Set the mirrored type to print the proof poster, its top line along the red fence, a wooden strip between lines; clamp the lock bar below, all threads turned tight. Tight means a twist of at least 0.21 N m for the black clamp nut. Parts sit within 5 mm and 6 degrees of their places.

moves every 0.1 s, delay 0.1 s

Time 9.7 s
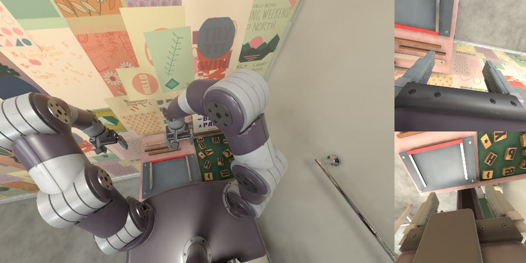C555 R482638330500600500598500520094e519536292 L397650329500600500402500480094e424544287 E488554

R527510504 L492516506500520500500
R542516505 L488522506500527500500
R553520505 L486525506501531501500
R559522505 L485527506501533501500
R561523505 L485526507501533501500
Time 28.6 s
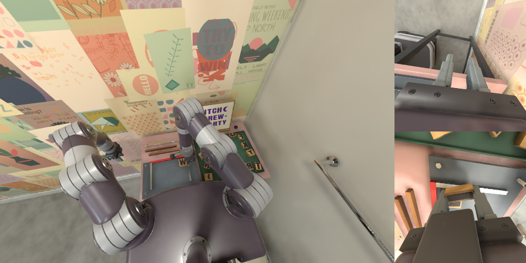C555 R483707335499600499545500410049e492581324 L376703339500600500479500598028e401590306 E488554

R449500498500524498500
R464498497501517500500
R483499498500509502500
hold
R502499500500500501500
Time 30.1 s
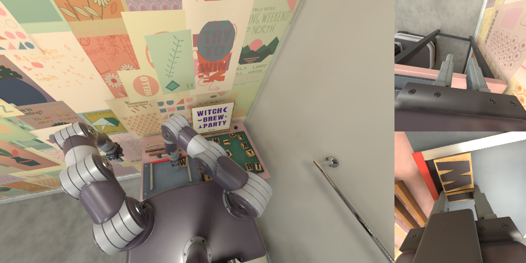C555 R467717335500600499520499402049e483594320 L376704339500600500479500598028e402589306 E488554

hold
R501500500500500500510
R501500500500500500506
R501497499
R502485499
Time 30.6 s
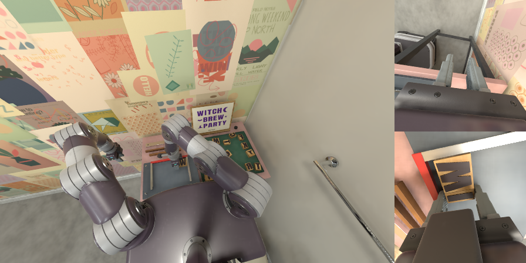C555 R467717335500600499520499402055e483594320 L376704339500600500479500598028e402590307 E488554

R505474501500498500500
R521473510500490500500
R540480519500481500503
R553489525500475500500
R560496528500472500500
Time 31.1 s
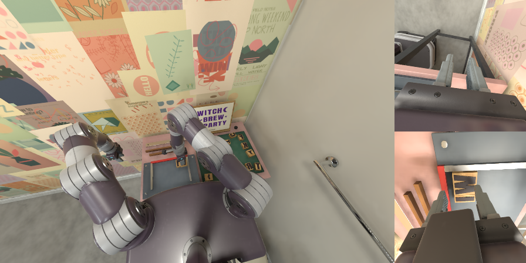C555 R481706342500600500543500410055e494583326 L376704339500600500479500598028e402590307 E488554

R562500529500471499500
R562500529500471499500
R562500528500471499500
R562499528500471499500
R562499528501471499500
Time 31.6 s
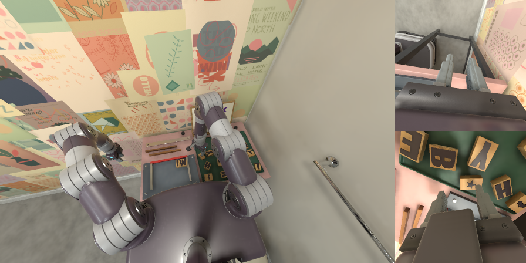C555 R510706355500600499580500440058e513582338 L376704339500600500479500598028e402590306 E488554

R562500529501471500500
R563500529500471499500
R563500529500471499500
R562499529501471499500
R558500527501472499500
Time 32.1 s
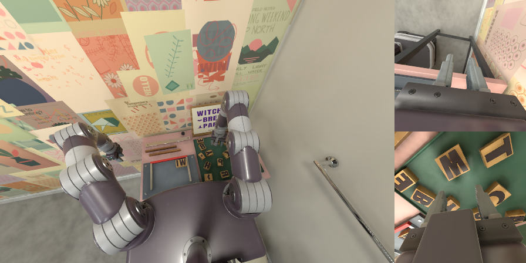C555 R544706371500600500600500494058e543585344 L376704339500600500479500598028e401590306 E488554

R547499522501478499500
R533500515500485499500
R518499508500492499500
hold
hold
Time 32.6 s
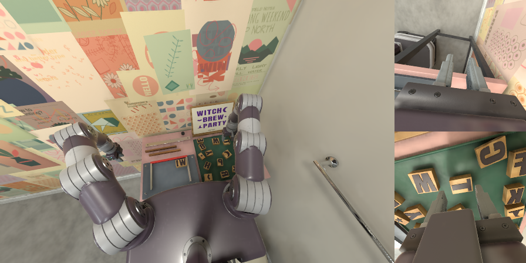C555 R559706379500600500598500518058e553589345 L376703339500600500479500598028e401590306 E488554

hold
hold
R502508499
R502517499
R502522498
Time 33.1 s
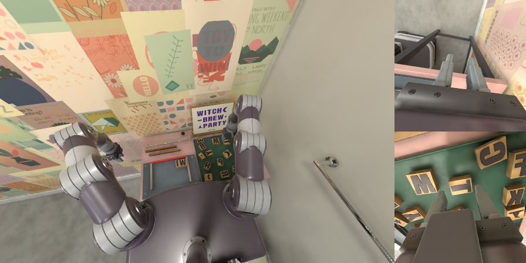C555 R560710379500600500598500518058e554592345 L376703339500600500479500598028e401590306 E488554

R501520499
R501518499
R500514499
R500508498
R500502499501500500460
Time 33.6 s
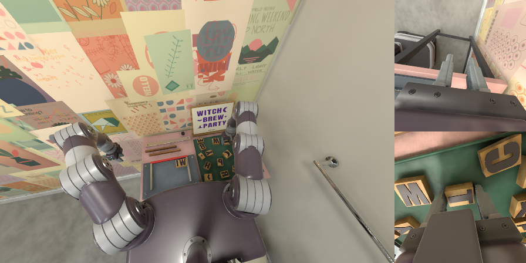C555 R560719378500600500598500518058e554600346 L376703339500600500479500598028e401589306 E488554

R500499499501500500460
R501499499500500500460
R501499499500500500490
R500499499500500500490
R500499499500500500490
hold
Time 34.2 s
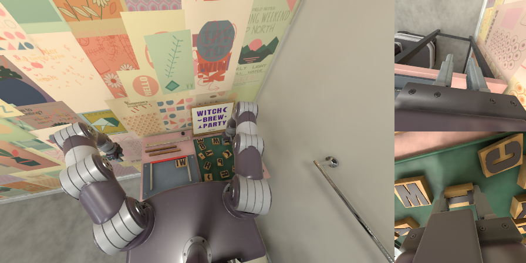C555 R560719378500600500598500518049e554600346 L376704339500600500479500598028e401590306 E488554

hold
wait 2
R500486499
R497474498500499500500
R484469492500492500500
R468473484500485500500
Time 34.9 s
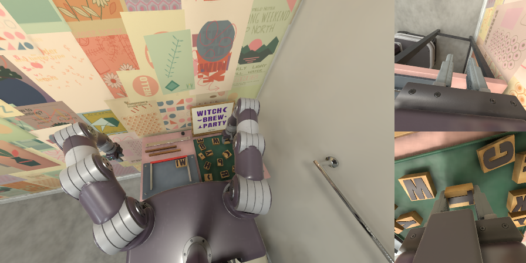C555 R557711377501600501598499522049e552592345 L375703339500600500479500598028e401590306 E488554

R454483477500479500500
R445493474499475500500
R442498472499473501500
R442499472499473501500
R442500471500473501500
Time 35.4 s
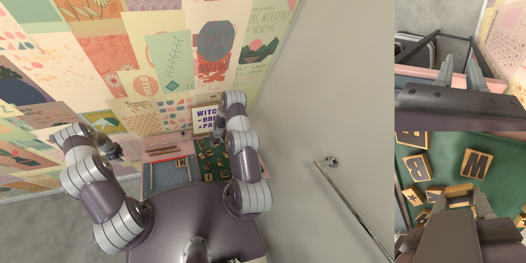C555 R533706366501600501582499557049e536584344 L376704339500600500479500598028e402590306 E488554

R442500471500472501500
R442499472500472501500
R442499472499473500500
R441500472499473500500
R441500471500473501500
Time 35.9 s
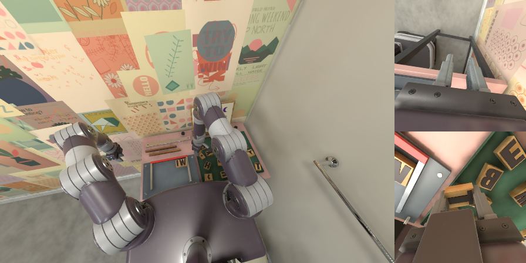C555 R502706352501600501545499589049e511582337 L376704339500600500479500598028e402589306 E488554

R442500471500473501500
R443499471499473501500
R443499472499473501500
R446499474500474501500
R457499479500479501500
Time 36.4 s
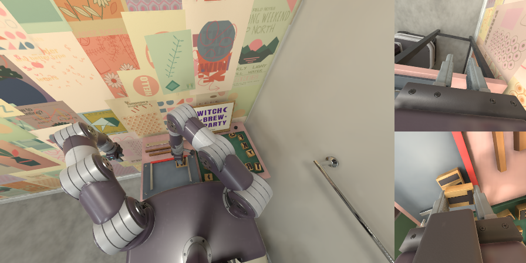C555 R469706337501600501493499600049e486584319 L376704339500600500479500598028e402589306 E488554

R470500485499486501500
R485500492499493501500
hold
R501499499
R501499499
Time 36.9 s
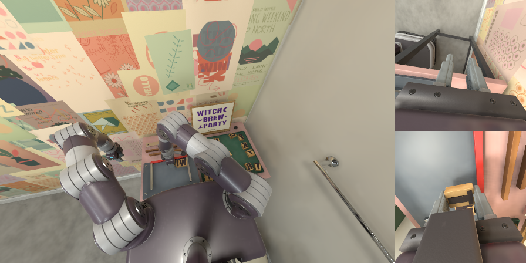C555 R461707334500600500480500598049e482586315 L376704339500600500479500598028e402589307 E488554

R501500499
R501507499
R501515499
R501520499
R502520500501499501500
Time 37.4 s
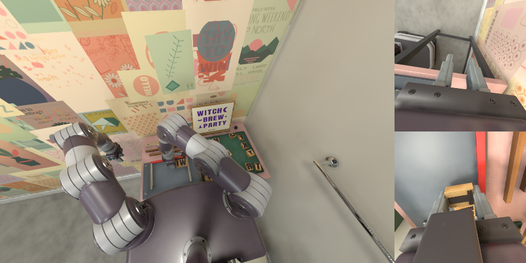C555 R461711334500600500480500598049e482589316 L376704339500600500479500598028e402589307 E488554

R504515500
R504508500
R503503499500500500500
hold
hold
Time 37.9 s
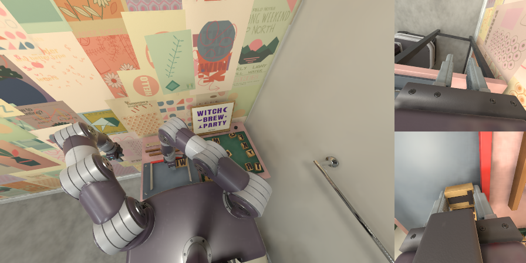C555 R462717334500600500479500598049e481595317 L376704339500600500479500598028e402589307 E488554

hold
R501499500500500500510
R501499500500500500506
R501496499
R501484499
R505474502500502500500
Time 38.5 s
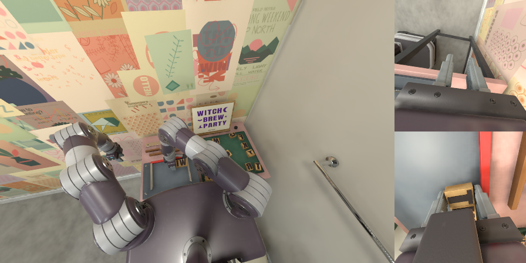C555 R462716334500600500479500598055e481595317 L376704339500600500479500598028e402589306 E488554

R522474511500508500500
R540481521500513500500
R552490528500517500500
R558497531500520500503
R559500532500521500500
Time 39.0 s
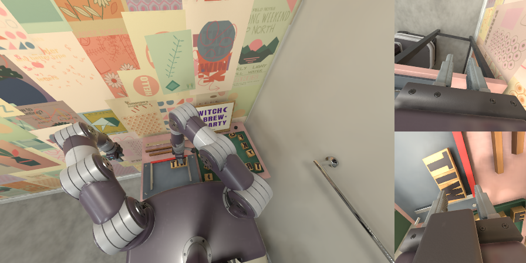C555 R481706345499600500503500600058e495583327 L376704339500600500479500598028e402590306 E488554

R560500532500521499500
R559499532500520499500
R559500532500520499500
R560500532501521499500
R560500532501521499500
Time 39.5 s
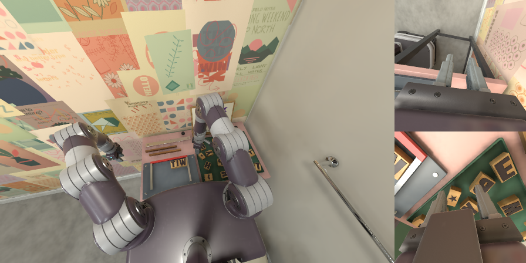C555 R512706361499600500540500592058e519583340 L376704339500600500479500598028e402590306 E488554

R560500533501520499500
R560500532500520499500
R560500532500521499500
R559499532500521499500
R559500532501520499500
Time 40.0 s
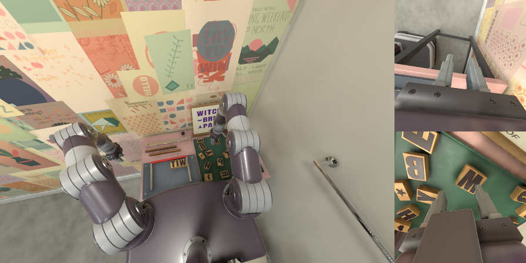C555 R542706378500600500570501571058e542588345 L376704339500600500479500598028e401590306 E488554

R559500532501520499500
R559500532501520499500
R555500529501519499500
R544499523501515500500
R530499515501511500500
